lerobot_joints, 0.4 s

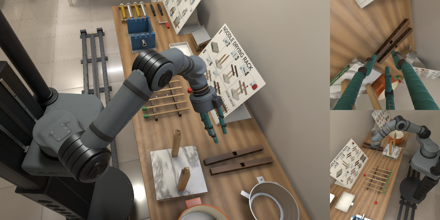R joints 39 -87 55 77 -63 71 127, 606 115 124, 42 -43 -80, 89 38 26, 54. Torso joints 796. Base. Camera 384 -323 900, 1 58 -82, 100 4 3
{"j1.pos": 38.7, "j2.pos": -87.4, "j3.pos": 55.1, "j4.pos": 76.7, "j5.pos": -63.4, "j6.pos": 70.7, "j7.pos": 127.3, "grip.pos": 42, "t1.pos": 796.1, "forward.pos": 0.0, "left.pos": 0.0, "turn_left.pos": 0.0}

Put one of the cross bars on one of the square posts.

{"j1.pos": 37.1, "j2.pos": -73.3, "j3.pos": 52.6, "j4.pos": 74.1, "j5.pos": -45.2, "j6.pos": 59.7, "j7.pos": 98.3, "grip.pos": 42, "t1.pos": 796.0, "forward.pos": -0.1, "left.pos": -0.1, "turn_left.pos": 0.0}
